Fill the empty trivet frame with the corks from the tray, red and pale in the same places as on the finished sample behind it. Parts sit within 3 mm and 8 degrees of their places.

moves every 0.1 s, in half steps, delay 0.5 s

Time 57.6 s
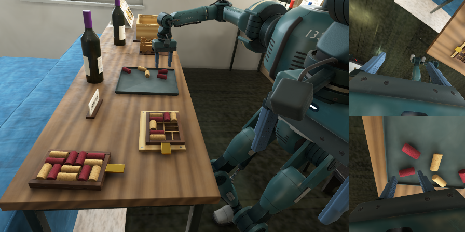C534 R495609520501600500408501462055e563544550 L541555300500600500463500593110e616499305

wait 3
R498510499500498500500
R498522499
R498524499
R500518500
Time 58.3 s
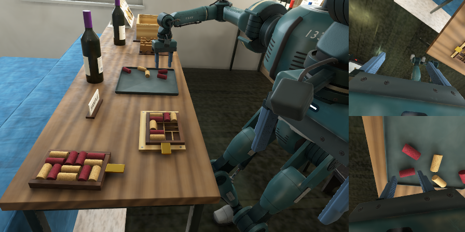C534 R495609519501600500408501462055e563544550 L541555300500600500463500593110e616499305

R499510502
hold
hold
R500500500500500500486
hold
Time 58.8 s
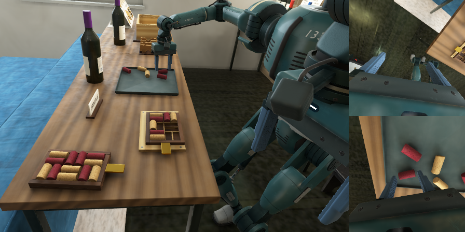C534 R495612519501600500408501461055e562544550 L541555300500600500463500593110e616499305

R500502500
hold
hold
R500502500500500500496
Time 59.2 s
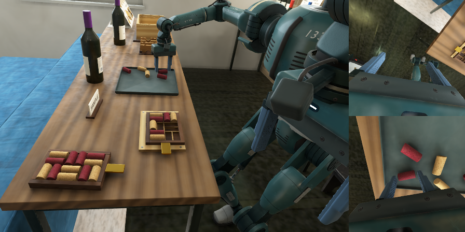C534 R495614519501600500408501461055e562544550 L541555300500600500463500593110e616499305

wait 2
R501482494
R503462486
R504450464499502502500
R506450443500504500500
R508458419500506500500
R511466405500508500500
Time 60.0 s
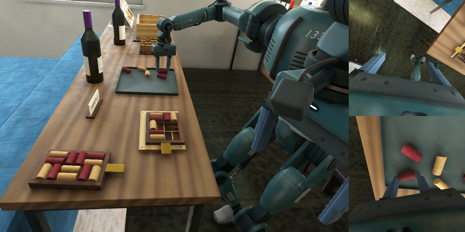C534 R495614519501600500408501461044e562544550 L541555300500600500463500593110e616499305

R513476397498508499500
R512484394498508499500
R512492394501508498500e435490465
R510494394500508500500e429486458 Le500494500
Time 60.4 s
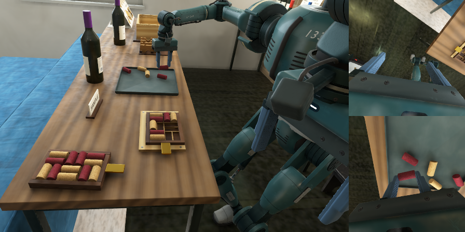C534 R496605512500600500407500462044e561543549 L541555300500600500463500593110e616499305

R512498394498508499500e430488452
R512500394498508499500e430490448
R512504394500508500500e425490434
R511504392499506502500e427490426
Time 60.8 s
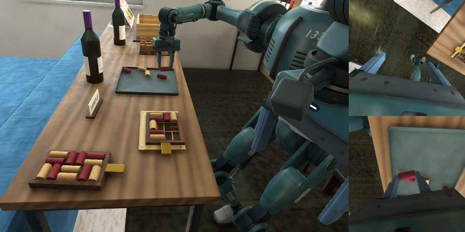C534 R498599491500600500405500468044e551543545 L541555300500600500463500593110e616499305

R513508393498506499500
R512508394498508499500
R512510394500508500500
R512512394499508502500
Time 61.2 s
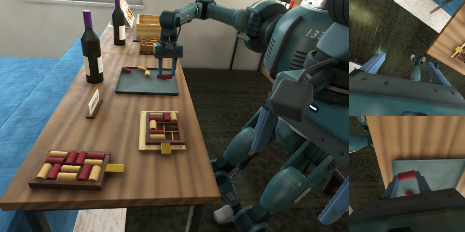C534 R501599469501600500404501473044e535540535 L541555300500600500463500593110e616498305

R512514394499508502500
R511516396498508499500e464502402
R511516405498508499500e473502406
R510516416499508502500e481506417
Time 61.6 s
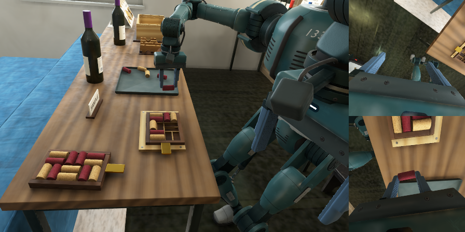C534 R503600446501600500402501478044e520539519 L541555300500600500463500593110e616498305

R509514433499508502500e489506437
R505510449500506500500
R503506472500504500500
hold
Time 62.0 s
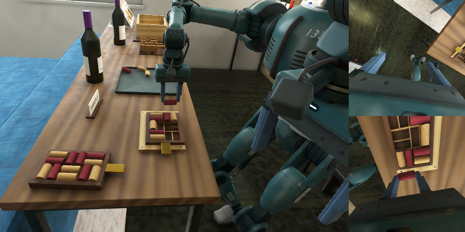C534 R505603424501600500401501484044e510540498 L541555300500600500463500593110e616498305

hold
hold
hold
hold
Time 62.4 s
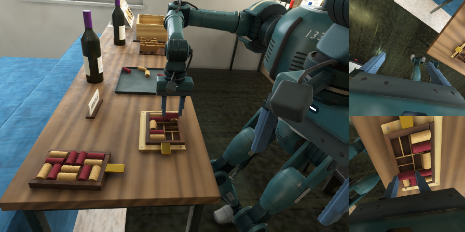C534 R507606409501600501401501490044e507541483 L541555300501600500463500593110e616499305

R499510502
R499522502
R499528502
R500526500
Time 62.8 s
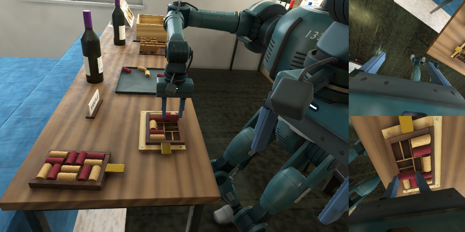C534 R507606408500600500400500491044e507541482 L541555300500600500463500593110e616499305

R500520500
R500516500500500500511
hold
R500504500
hold
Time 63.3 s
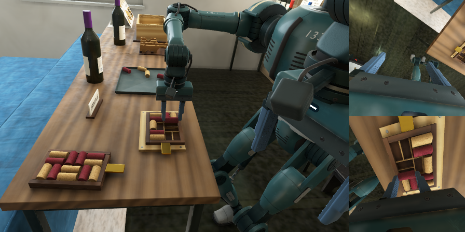C534 R507610408501600500400501491044e507543482 L541555300500600500463500593110e616499305

hold
hold
R496482509
R492464521
